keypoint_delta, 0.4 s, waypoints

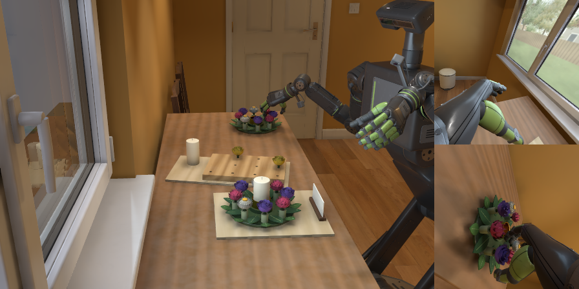R 257 672 2156, -5 80 59, -100 0 -9, 66, tips 15 6 124, 24 87 125, 6 87 125, -10 40 65, -21 39 59. L 345 396 1119, -84 53 7, 12 6 99, 96, tips 15 12 123, 21 -106 124, 4 -106 125, -13 -107 122, -28 -104 102. Base. Camera 1585, 0 36 93, 100 1 0

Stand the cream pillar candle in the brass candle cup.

R494468492505499501496499500t500499500i500501500m500501500r500500500l500500499 L500500500
